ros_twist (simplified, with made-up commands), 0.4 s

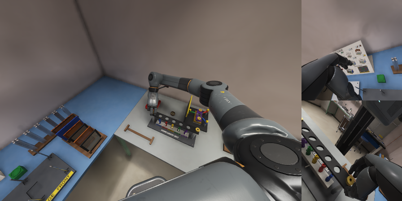R 522 -171 150, -5 3 -100, -89 46 6, 34, tips 16 22 123, 26 72 124, 6 72 124, -13 40 65. L 349 602 357, 0 1 -100, -23 -97 0, 96, tips 17 13 122, 29 -106 123, 6 -107 125, -18 -107 121. Base. Head -17 48. Camera 126 -23 721, 64 -20 -74, -30 -95 0

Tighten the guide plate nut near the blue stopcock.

right_twist: {linear: {x: 0.001, y: 0.005, z: -0.002}, angular: {x: 0.03, y: 0.00, z: 2.16}}
right_gripper: {position: 0.033}
right_thumb: {thumb_x: 0.000, thumb_y: 0.000, thumb_z: 0.000}
right_index: {index_x: 0.000, index_y: 0.000, index_z: 0.000}
right_middle: {middle_x: 0.000, middle_y: 0.000, middle_z: 0.000}
right_ring: {ring_x: 0.000, ring_y: 0.000, ring_z: 0.000}
left_twist: {linear: {x: 0.000, y: 0.000, z: 0.000}, angular: {x: 0.00, y: 0.00, z: 0.00}}
left_gripper: {position: 0.096}
left_thumb: {thumb_x: 0.000, thumb_y: 0.000, thumb_z: 0.000}
left_index: {index_x: 0.000, index_y: 0.000, index_z: 0.000}
left_middle: {middle_x: 0.000, middle_y: 0.000, middle_z: 0.000}
left_ring: {ring_x: 0.000, ring_y: 0.000, ring_z: 0.000}
cmd_vel: {linear: {x: 0.000, y: 0.000}, angular: {z: 0.000}}
head: {pan: 0.00, tilt: 0.00}
